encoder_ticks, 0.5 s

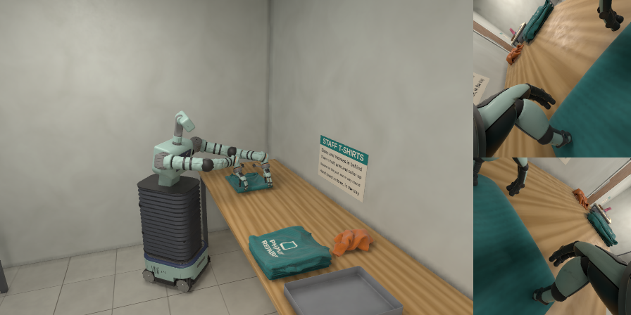R joints 103 12 -83 69 98 -114 151, 563 75 39, -6 4 -100, 83 -55 -7, 55, tips 12 6 105, 18 73 105, 3 74 105. L joints 79 40 -45 51 100 -75 -12, 713 203 39, 2 11 -99, -65 76 7, 55, tips 12 -5 104, 18 -73 106, 3 -73 105. Torso joints 166. Base. Camera 1301 -1920 960, -35 89 -31, 93 36 -1
3217,2185,1104,2835,3166,749,3767,55,12,6,105,18,73,105,3,74,105,2945,2506,1538,2623,3190,1196,1908,55,12,-5,104,18,-73,106,3,-73,105,166,0,0,2048

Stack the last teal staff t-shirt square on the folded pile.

3193,2171,1092,2820,3130,775,3761,56,12,6,105,18,73,105,4,73,105,2928,2491,1539,2603,3176,1222,1879,55,13,-5,104,18,-72,106,3,-74,105,166,0,0,2048
